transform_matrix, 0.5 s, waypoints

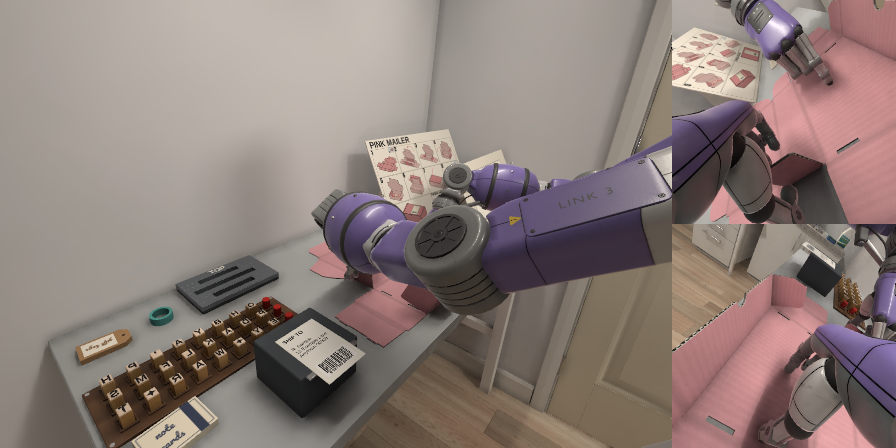R 505 -96 17, -4 0 -100, 2 100 0, 45, tips 16 6 125, 15 89 126, 6 44 73, -10 40 65. L 606 57 32, 18 -8 -98, -8 99 -9, 29, tips 16 -16 107, 16 -77 108, 6 -44 74, -10 -40 66. Base. Camera 177 614 449, 62 -68 -39, -73 -68 1
right matrix: -0.999 0.017 -0.039 0.505 0.018 1.000 0.000 -0.096 0.039 -0.001 -0.999 0.017; gripper: 0.045; thumb: 0.016 0.006 0.125; index: 0.015 0.089 0.126; middle: 0.006 0.044 0.073; ring: -0.010 0.040 0.065
left matrix: -0.981 -0.075 0.178 0.606 -0.090 0.993 -0.078 0.057 -0.171 -0.093 -0.981 0.032; gripper: 0.029; thumb: 0.016 -0.016 0.107; index: 0.016 -0.077 0.108; middle: 0.006 -0.044 0.074; ring: -0.010 -0.040 0.066
base: 0.000 0.000 0.000

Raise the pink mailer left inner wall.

right matrix: -0.999 0.014 -0.050 0.502 0.014 1.000 -0.003 -0.098 0.050 -0.004 -0.999 0.003; gripper: 0.052; thumb: 0.015 0.001 0.124; index: 0.015 0.093 0.126; middle: 0.006 0.044 0.072
left matrix: -0.982 -0.074 0.175 0.607 -0.089 0.993 -0.078 0.058 -0.168 -0.092 -0.981 0.034; gripper: 0.028; thumb: 0.016 -0.017 0.107; index: 0.016 -0.078 0.108; middle: 0.006 -0.043 0.075
